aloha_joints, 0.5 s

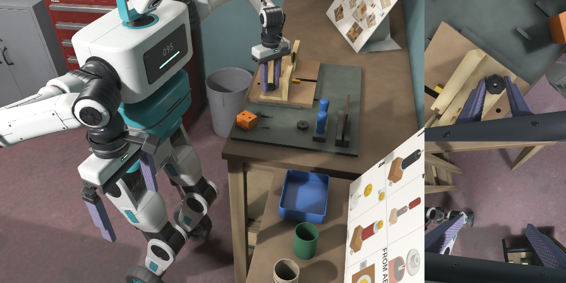R joints -4 105 26 105 -69 106 -158, 346 -448 1101, 0 0 -100, 0 -100 0, 128. L joints 104 83 -105 132 90 -87 -164, 322 333 916, 0 0 -100, -54 -84 0, 38. Torso joints 354. Base. Camera 775 -795 1707, -41 64 -65, 87 48 -7
[1.807, 1.443, -1.836, 2.300, 1.572, -1.522, -2.858, 0.30, -0.071, 1.839, 0.460, 1.827, -1.199, 1.859, -2.759, 1.00, 0.354, 0.000, 0.000, 0.000]

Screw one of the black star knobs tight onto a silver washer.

[1.762, 1.443, -1.788, 2.299, 1.571, -1.530, -2.087, 0.41, -0.071, 1.838, 0.460, 1.827, -1.199, 1.859, -2.759, 1.00, 0.354, 0.000, 0.000, 0.000]
